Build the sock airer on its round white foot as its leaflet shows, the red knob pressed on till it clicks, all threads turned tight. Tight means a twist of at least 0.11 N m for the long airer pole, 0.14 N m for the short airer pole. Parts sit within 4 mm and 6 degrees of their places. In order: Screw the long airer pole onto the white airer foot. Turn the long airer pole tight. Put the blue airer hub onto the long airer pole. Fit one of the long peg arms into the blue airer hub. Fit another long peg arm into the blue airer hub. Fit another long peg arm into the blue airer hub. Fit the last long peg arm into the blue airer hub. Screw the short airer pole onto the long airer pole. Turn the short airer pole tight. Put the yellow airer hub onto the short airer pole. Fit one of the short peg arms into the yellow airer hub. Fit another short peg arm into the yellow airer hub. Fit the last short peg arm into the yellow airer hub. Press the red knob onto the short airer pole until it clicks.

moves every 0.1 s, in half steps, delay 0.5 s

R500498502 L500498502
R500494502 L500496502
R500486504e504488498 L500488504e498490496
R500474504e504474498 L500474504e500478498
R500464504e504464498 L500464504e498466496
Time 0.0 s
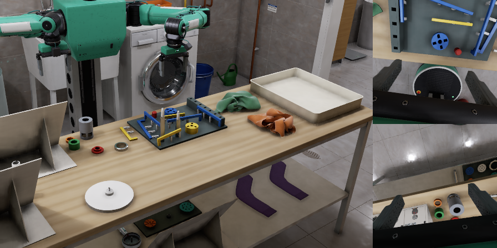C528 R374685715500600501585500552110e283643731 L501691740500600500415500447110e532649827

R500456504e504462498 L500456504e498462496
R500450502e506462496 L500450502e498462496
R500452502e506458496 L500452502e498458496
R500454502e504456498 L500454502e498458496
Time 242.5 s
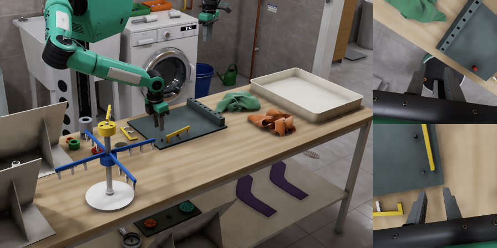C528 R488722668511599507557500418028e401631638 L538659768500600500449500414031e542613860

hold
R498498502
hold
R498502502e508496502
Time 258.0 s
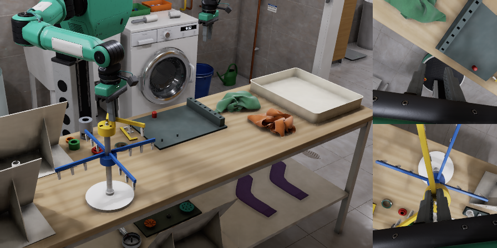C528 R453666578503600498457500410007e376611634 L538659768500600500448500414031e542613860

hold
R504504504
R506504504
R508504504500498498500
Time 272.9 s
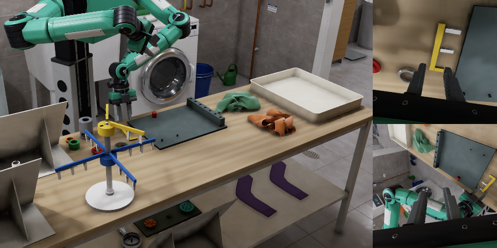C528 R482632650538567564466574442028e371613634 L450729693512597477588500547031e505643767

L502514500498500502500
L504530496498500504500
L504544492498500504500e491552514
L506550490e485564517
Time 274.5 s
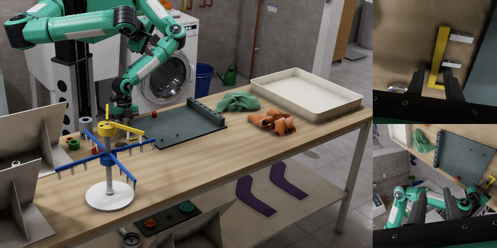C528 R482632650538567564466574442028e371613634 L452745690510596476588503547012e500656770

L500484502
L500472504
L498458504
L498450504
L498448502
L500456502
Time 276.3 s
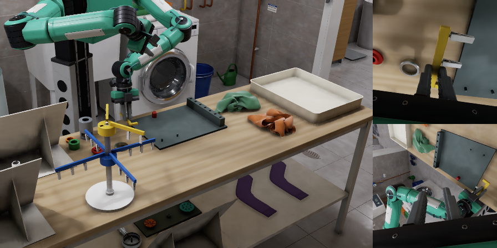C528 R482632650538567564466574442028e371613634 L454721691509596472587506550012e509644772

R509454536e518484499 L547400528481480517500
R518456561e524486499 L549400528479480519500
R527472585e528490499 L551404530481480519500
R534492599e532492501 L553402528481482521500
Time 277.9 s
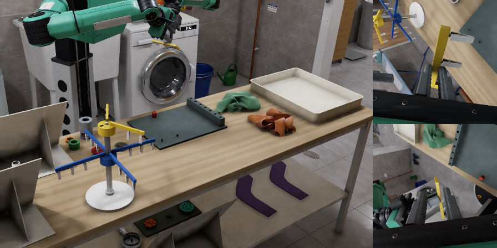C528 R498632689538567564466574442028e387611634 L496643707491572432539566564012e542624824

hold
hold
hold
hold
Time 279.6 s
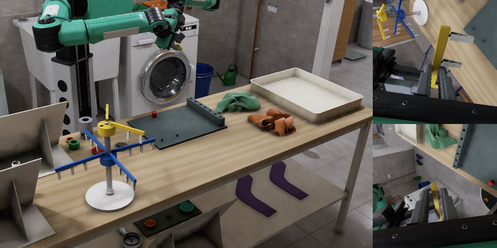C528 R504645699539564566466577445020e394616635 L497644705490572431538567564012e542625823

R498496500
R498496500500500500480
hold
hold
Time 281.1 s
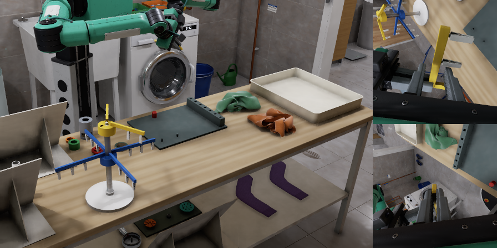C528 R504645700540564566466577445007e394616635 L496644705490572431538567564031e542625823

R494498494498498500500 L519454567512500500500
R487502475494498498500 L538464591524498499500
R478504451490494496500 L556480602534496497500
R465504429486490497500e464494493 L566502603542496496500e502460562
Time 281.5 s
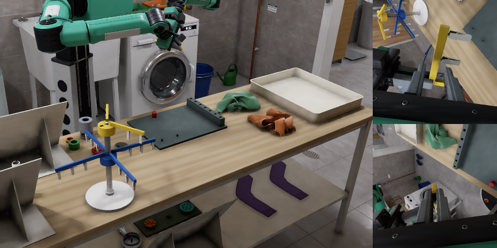C528 R504645700540564566466577445007e394616635 L497641708490572431538566564031e542623826

R456504414482488497500e458488494 L574516601546496496500e498466548
R450502400476484495500 L578524599548496496500e498474542
R446502394472480495500 L578526599546496496500
R444502392470478495500 L578524599544496496500
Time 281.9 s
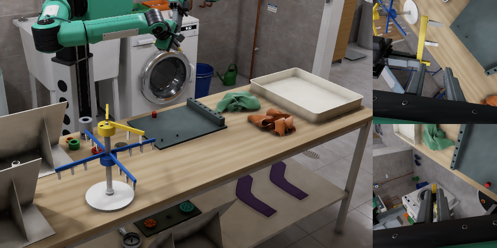C528 R502646694539566564469575441007e390616635 L505634726493582443538555575031e544614839

R444502392468474497500 L574520593540496496500
R444500392468472497500 L561512582532496497500
R444500392468472497500 L547506564522498497500e495488526
R444502392468470499500e484488501 L530502545514498497500e497492518
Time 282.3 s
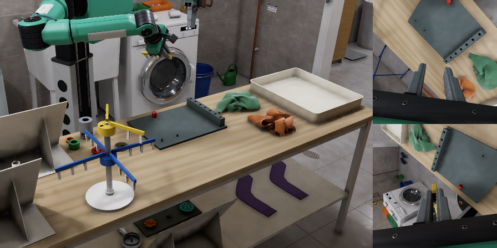C528 R489647669533577555482562424007e379614634 L524639750497597478537522590031e543608849

R442502392466468501500 L517498527508498498500e498496510
R442502390468468501500 L507498514e500502502
R444504390470468503500 L500500506e500502498
R444502390470468505500
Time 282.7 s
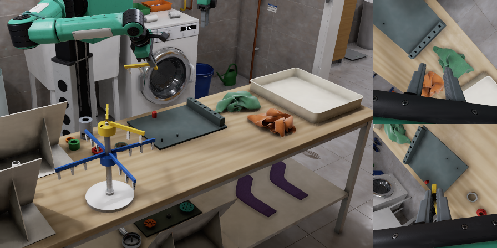C528 R478648647526586543499545411007e372613634 L536642764499600497535503594031e542606857

R444504392472468507500
R444506392474470507500e504492500
R444512392474470507500e504494500
R444516394476472507500e504498500
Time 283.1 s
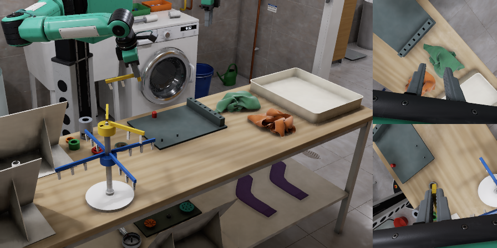C528 R464649620516595526524522405007e368611635 L538642768500600500534500594031e542606858

R448522404480478509500e510498500
R459528424486482507500
R474530447490486504500
R485530471492492504500
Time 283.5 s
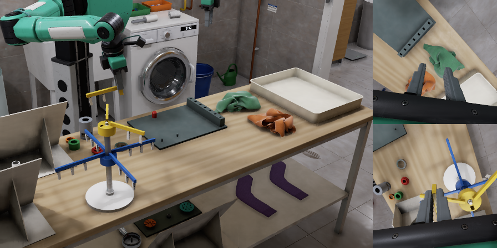C528 R451651595507599511546506411007e367610635 L538642768500600500534500594031e542605858

R494522490494496502500
R498508500
hold
hold
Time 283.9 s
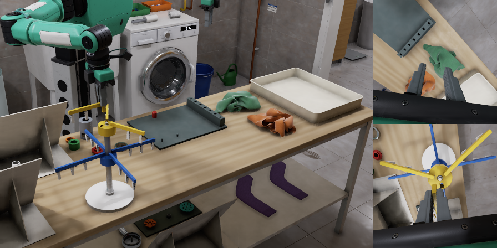C528 R443657580502600503556502417007e368611635 L538642768500600500534500594031e542605858

hold
hold
hold
hold
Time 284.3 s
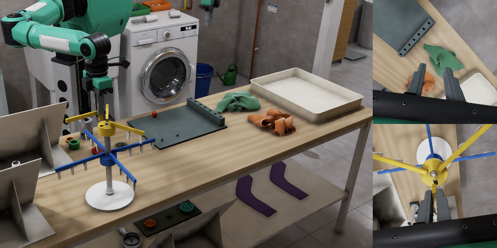C528 R443660579501600501557500418007e368612635 L538642768500600500534500594031e542605859

hold
R500498504
R500502504500496500500
R500506502500494500500
R500508502500496500500
R500508504500496500500
R500508504
R500508502498498500500
R498508502
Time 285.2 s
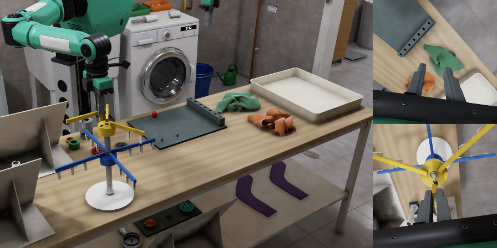C528 R443662579501600501559501419007e368612635 L538642768500600500534500594031e542605858

R498508504
R498508504
R498506504
R500506504500502500500
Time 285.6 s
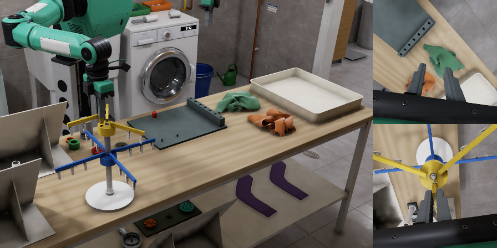C528 R443664578501600501561500421007e368613635 L538642768500600500534500594031e542605858

R500508504500504500500
R498508504500504500500
R498508504500504500500
R498508504500506498500
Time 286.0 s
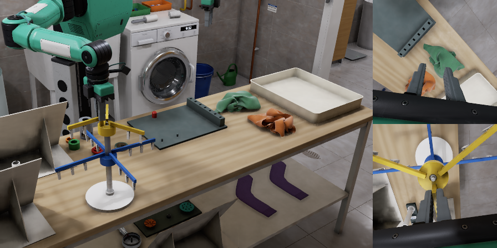C528 R443667579501600501561500421007e368614635 L538642768500600500534500594031e542605858

R500508504500506498500
R500506504500504500500
R500506504
R498508504
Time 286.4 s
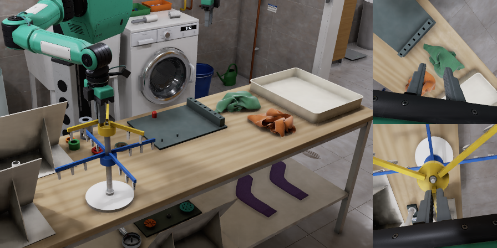C528 R443669579501600501558500419007e368614635 L538642768500600500534500594031e542605858

R498506504
hold
hold
hold
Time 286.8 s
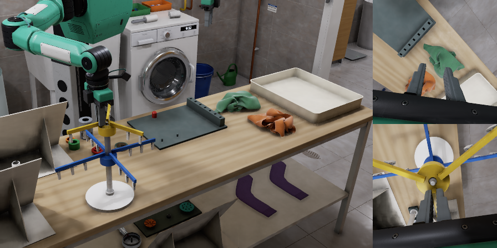C528 R443672579501600501556500417007e368615635 L538642768500600500534500594031e542605858

R500498502
hold
hold
R498498504
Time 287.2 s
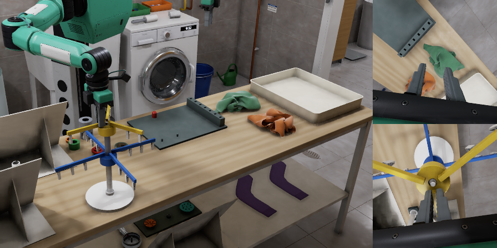C528 R443672579501600500556500417007e367615635 L538642768500600500534500594031e542605858

hold
hold
R500498502
hold
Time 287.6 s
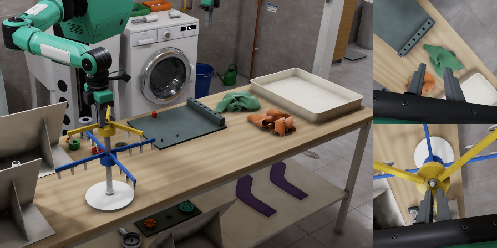C528 R443672579501600501556500417007e368615635 L538642768500600500534500594031e542605858

hold
hold
R498498504500500500512
hold
hold
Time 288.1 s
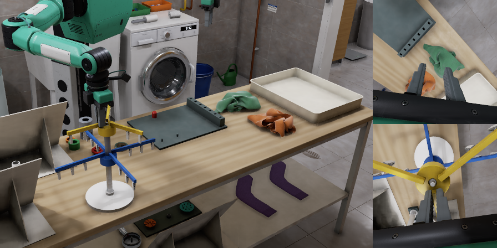C528 R443672579501600501556500417007e368615635 L538642768500600500534500594031e542605858

hold
R500492504
R500482504
R502470510
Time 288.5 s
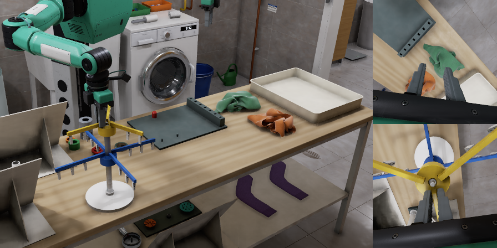C528 R443672579501600501556500417019e368615635 L538642768500600500534500594031e542605858

R513460523500502500500
R530460545500504500500
R549480576500506500500
R560502596500506500500
R558514604500508500500
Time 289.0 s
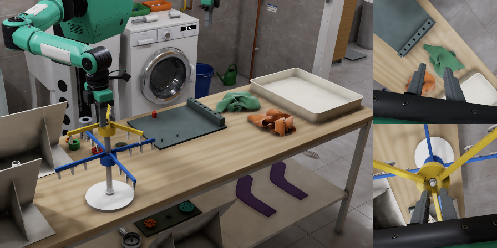C528 R443670579501600501556500417019e367614635 L538642768500600500534500594031e542605858

R554522606500508500523
R550526606500508500500e524504497
R546528608500510500500e528504497
R540532608502512500500e530506497
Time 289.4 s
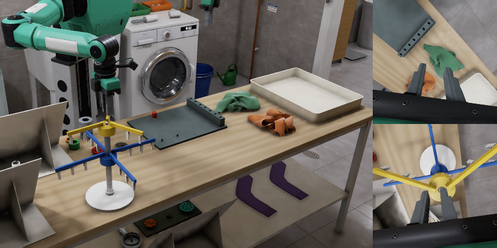C528 R451664591501600501553500415019e369614635 L538642768500600500534500594031e542605859

R538534609502510500500
R536534609500510500500
R532536609500512500500
R528536609502512500500
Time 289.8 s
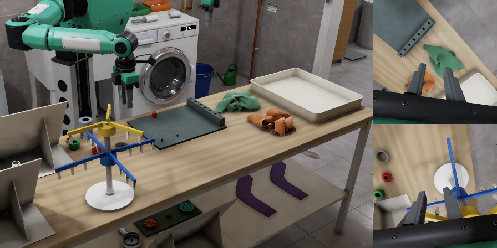C528 R463670614500600500547500412042e373615634 L538641768500600500534500594031e542605858

R526536609502512500500
R522538607500512500500e554510504
R520540609500510498500
R516540609500510498500
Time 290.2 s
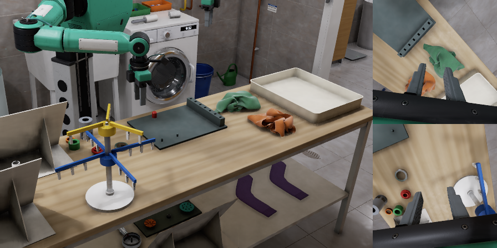C528 R473679641500600500538500408042e380618634 L538642768500600500534500594031e542605858

R512542610500512500500
R508544610500512500500
R506544608502510500500
R504544610502510500500
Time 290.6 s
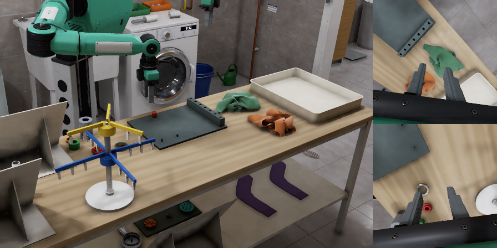C528 R478687662500600500531500405042e391621635 L538642768500600500534500594031e542605858

R500546608500510500500e571532527
R496550608500510500500
R492550606500510500500
R488554603500508500500
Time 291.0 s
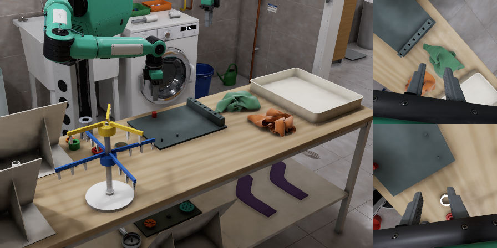C528 R481698689500600500522500402042e405628638 L538642768500600500534500594031e542605858

R488556595500506500500
R487554579502506500500
R488546555502504498500
R491538530500502498500
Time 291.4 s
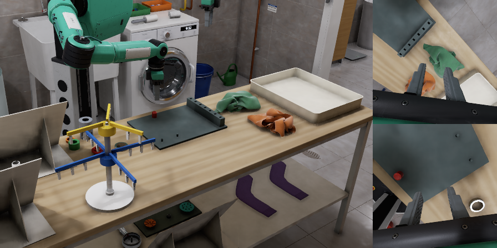C528 R482708710499600500515500401042e421636645 L538642768500600500534500594031e542605858

R493528516500502500500
hold
hold
hold
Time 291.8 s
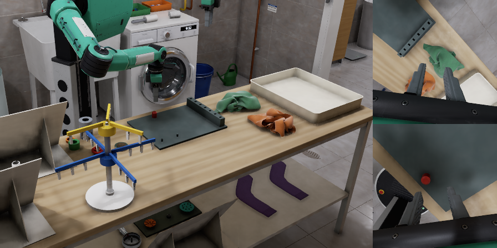C528 R479721730499600500509500400042e430647654 L539642768500600500534500594031e542605858

hold
hold
R498500500
R498500498
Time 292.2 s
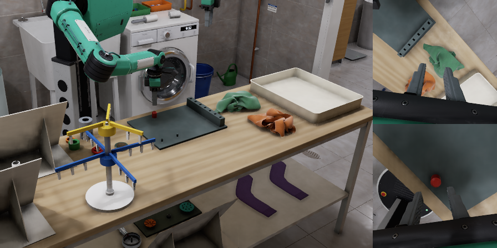C528 R479725732499600500508500400042e431650655 L538642768500600500534500594031e542605858

hold
R496500498
hold
R498498500
hold
R498508500
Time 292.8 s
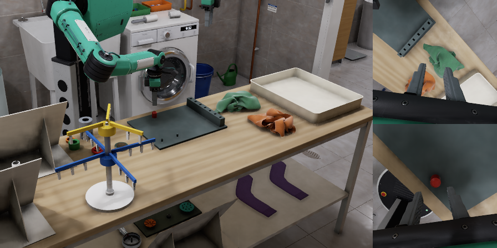C528 R479725732499600500508500400042e431650655 L539642768500600500534500594031e542606858

R498524500
R500536500
R500544498e500516508
R498542500
R498532500
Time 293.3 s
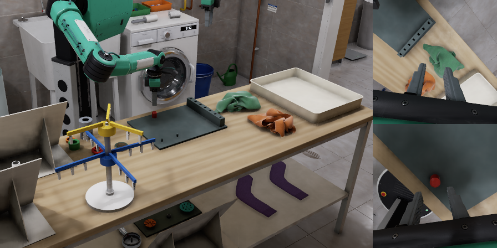C528 R478726732499600500508500400042e430650655 L538642768500600500534500594031e542605858

R498522500
R498512500
R498504500
R498500500
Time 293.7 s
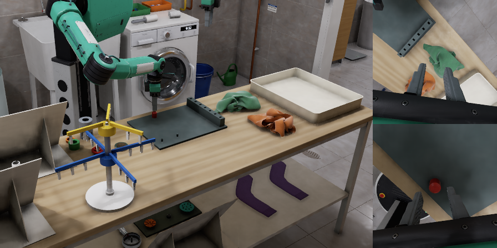C528 R479735732499600500509500400042e430654657 L539642768500600500534500594031e542605858

R498500500500500500460
R498498500500500500460
R498498500500500500460
hold
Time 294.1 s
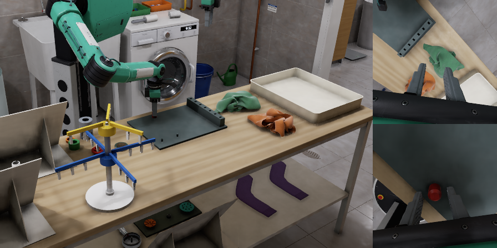C528 R479739732499600500509500400042e430656658 L538642768500600500534500594031e542605858

hold
R498494500
R498488500
R496476500
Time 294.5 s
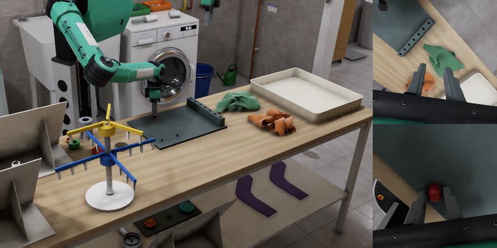C528 R479739732499600500509500400022e430656658 L538642768500600500534500594031e542605858

R496462500
R498452502
R498448502
R498454500
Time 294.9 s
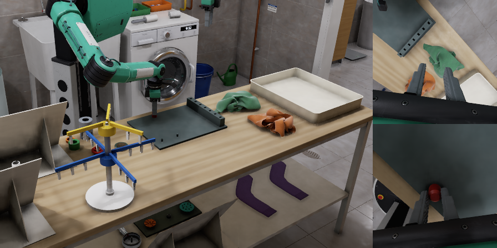C528 R479737732499600500509500400021e430656657 L539642768500600500534500594031e542605858

R498466500
R498478500
hold
hold
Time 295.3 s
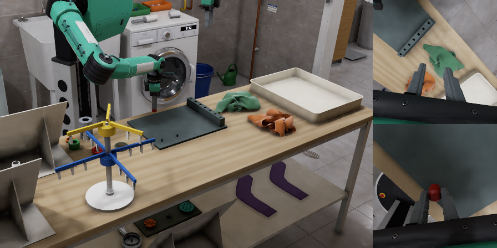C528 R478727732499600500509500400021e430651656 L538642768500600500534500594031e542605858

R496482492e498484492
R493462480500502500500e489470480
R490448458500504500500
R486440439500506500500
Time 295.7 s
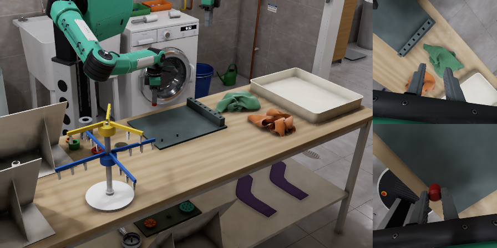C528 R478723732499600500508500400021e431649655 L538642768500600500534500594031e542605858

R481436419500508500500
R476436407500508500500
R478438401500508500500
R478442401500510500500
